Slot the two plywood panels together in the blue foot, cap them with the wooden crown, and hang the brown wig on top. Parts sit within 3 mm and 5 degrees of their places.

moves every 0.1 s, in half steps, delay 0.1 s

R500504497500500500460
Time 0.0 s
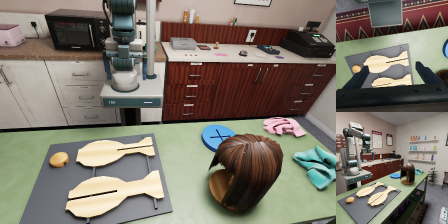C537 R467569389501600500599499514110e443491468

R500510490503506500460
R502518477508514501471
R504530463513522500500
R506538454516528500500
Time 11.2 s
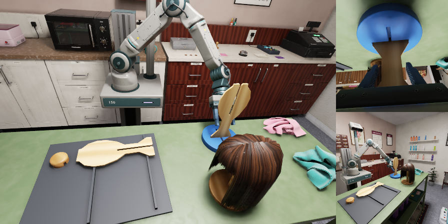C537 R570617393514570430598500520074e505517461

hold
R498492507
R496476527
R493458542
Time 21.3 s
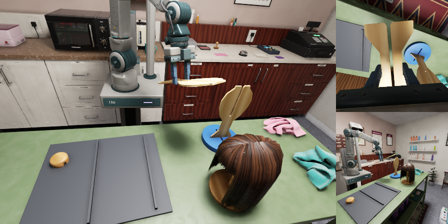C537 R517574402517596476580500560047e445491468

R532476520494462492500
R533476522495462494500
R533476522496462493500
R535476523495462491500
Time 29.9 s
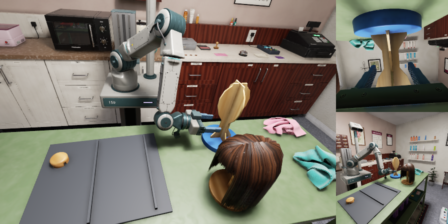C537 R557614391597514520480500598074e499532421

R460500489
R476500493
R492502496
hold
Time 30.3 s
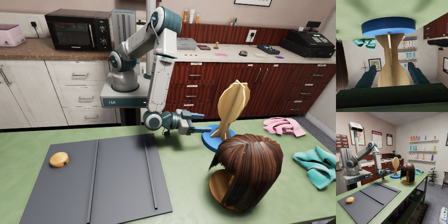C537 R548613389597514520480500598074e496531419

R500504497
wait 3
R502504499
hold
hold
R500504497
hold
R495504494500502500504
R476504481501510504500
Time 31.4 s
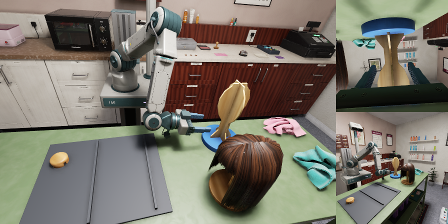C537 R548613389597514520480500598074e496531419

R451504463500518510500
R426502447499526514500e472462513
R408502438498530517500e467458514
R399502438500532518500e460456515
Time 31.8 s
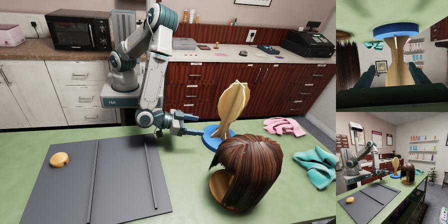C537 R538613382598520509491500600078e492528418

R395500439501534520500e457454517
R395498441502534519500e460454520
R394498447504534520500
R391498450505534519500
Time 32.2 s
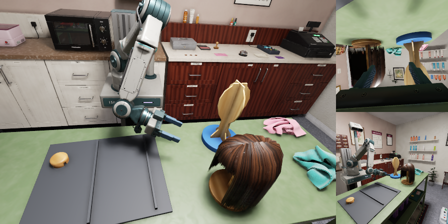C537 R516612370593533485516500599078e485522418

R389496454505534519500
R386498459507534518500e465462526
R386498462508534516500e468464527
R384500466510534518500e466466525
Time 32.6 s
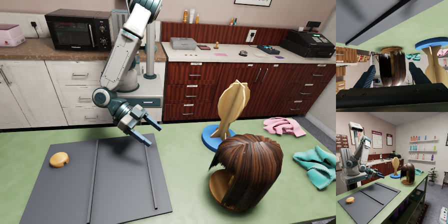C537 R493611360581546465540500592078e478516420

R382498470510534518500e466466525
R382500476511534517500e469470523
R381504479513534515500e471474519
R381506481514536514500e474480516
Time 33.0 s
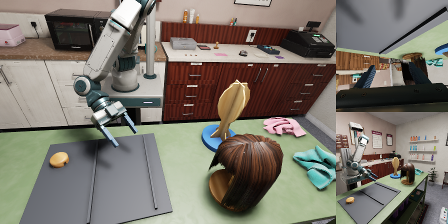C537 R468610354564558450561500579078e472513421

R379508485514536514500e476484512
R379510491514534514500e477488506
R378514497516534513500e479492499
R379518501517534512500e479498494
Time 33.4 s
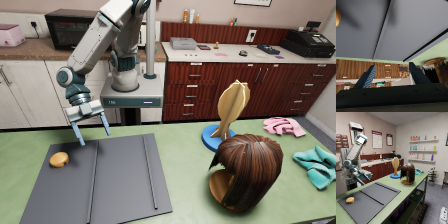C537 R442611351545569443579499561078e468512420

R382520504516534510500e480502488
R391522507515530509500e480506485
R407520509514528507500e483506486
R431518508512520505500
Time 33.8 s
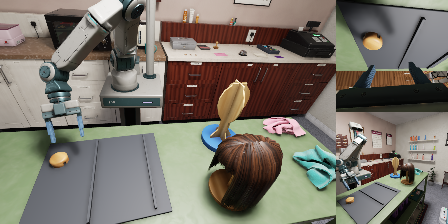C537 R418615352526578443592499540078e463515414

R454514504508514504500
R476510502
hold
hold
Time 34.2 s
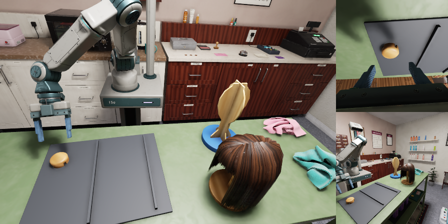C537 R407617354518582446595499530078e461518410

hold
R501524486
R504544476500498500500
R504558471
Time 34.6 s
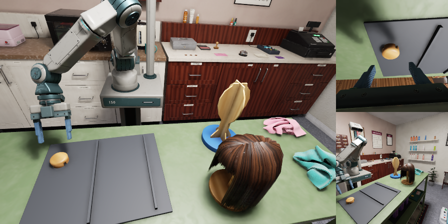C537 R407620352518582446595500530078e461519409

R506558472498498501500e500532472
R505554475498498501500
R507550476
R504540483
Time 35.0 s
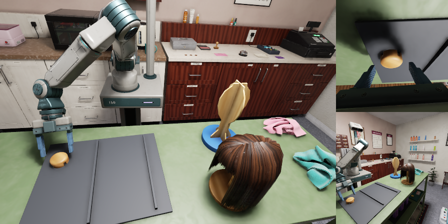C537 R408631347518582445595500532078e461528400

R503532487
R502520493
hold
R499504498
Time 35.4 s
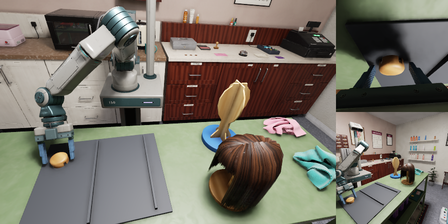C537 R409636345518582445595500532078e461533397

R499504498500500500460
R500504497500500500460
R500502497500500500460
R500502497500500500490
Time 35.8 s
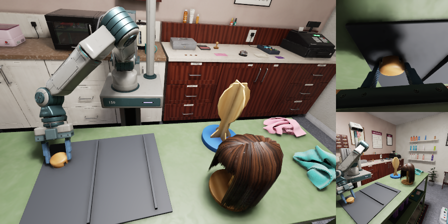C537 R409636345518582445595500532057e460533397

R499502498501500502490
R499504498501500502490
hold
hold
hold
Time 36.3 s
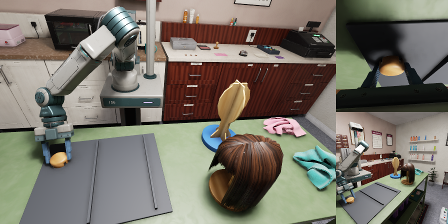C537 R409636345518582446595501532057e461533397

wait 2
R507476499
R517446502
R533422509e527426571
R549414512e534420589
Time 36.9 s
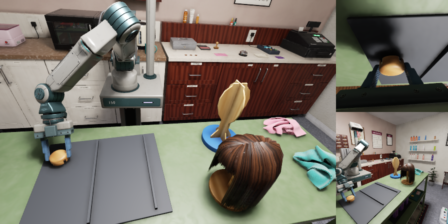C537 R410631345518582445595501532057e462528401

R561412514502498499500e534416604
R567414515502496499500e527420612
R574420517500492500500e520424618
R576424517500488500500e512430622
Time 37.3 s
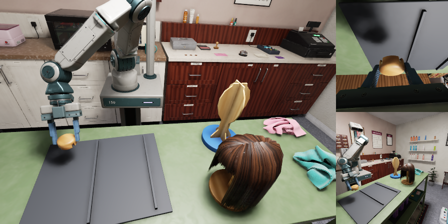C537 R422612349519582446594500533057e470514419

R581426519500484500500e502438622
R583430519500482500500e494446619
R586432520500480500500e492456616
R588434518500478500500e494466606
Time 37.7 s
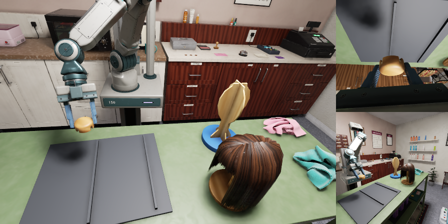C537 R439595354524582448590501543057e472502440

R589436520502478499500e504478596
R592438520502478499500e517488587
R595440521499478498500e532500580
R595442521499478498500
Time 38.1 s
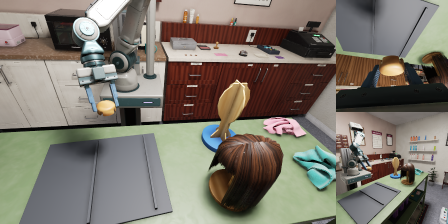C537 R458580360532582453583500556057e474498458

R596444522500478500500
R597448524500478500500
R602450523500478500500
R600452521502478499500
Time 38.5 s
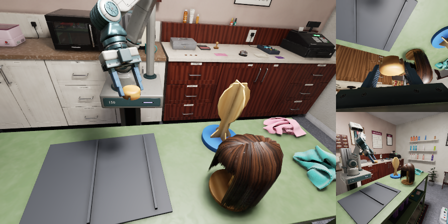C537 R478568366539582458573501568057e481500469

R600456524502478499500
R600460524500480500500
R604462526499482498500
R606466524500486500500e527520542
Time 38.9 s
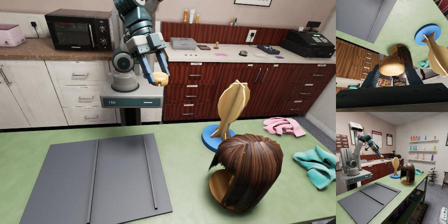C537 R500557372545582465562501579057e486503477

R606470524502490499500e532524541
R607476523e533524540
R608480525e532524541
R607486526e532526539
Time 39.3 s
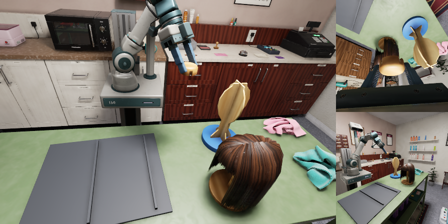C537 R522550379547582468556500583057e492507482

R610494526e532530536
R611500525e531530531
R608510525e531532529
R606518524e532532526
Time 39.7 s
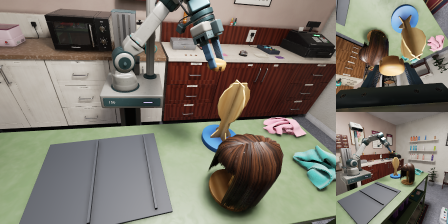C537 R545548385547582468555500583057e500513486

R596526522e528532524
R581530519e523528522
R558526514499498498500e517522520
R539520507e508514519
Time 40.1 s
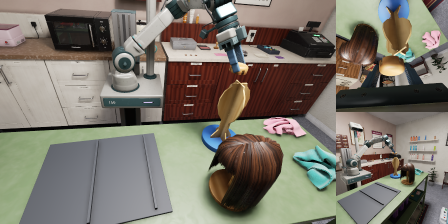C537 R565552391547582468555500583057e508521488

R520512502e500504516
R506506498500500500500
hold
hold
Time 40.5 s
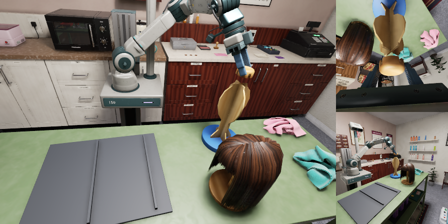C537 R570555392548582468555500584057e510523489

hold
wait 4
R499520498501502502500
R500536500501504502500
R500540500
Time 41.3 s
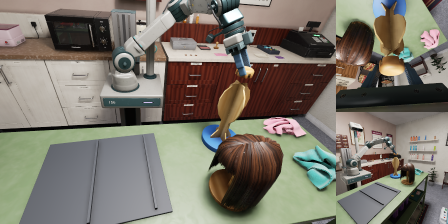C537 R570556392547582468555500583057e510523489

R500534500501502502500
R500528497
R500526497
R500522497
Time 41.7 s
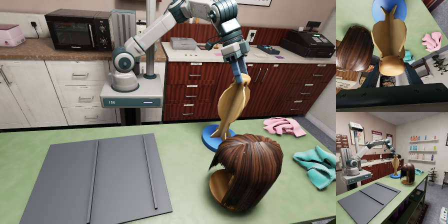C537 R570563393546583468557500582057e512525490

R500518497
R500512497
hold
hold
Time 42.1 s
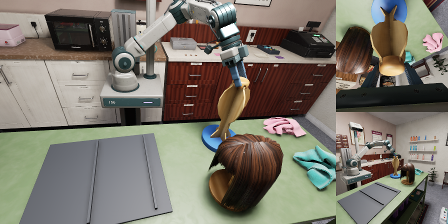C537 R570566393547582468557500582057e512525491

hold
R500508497501500502523
Re499504514
hold
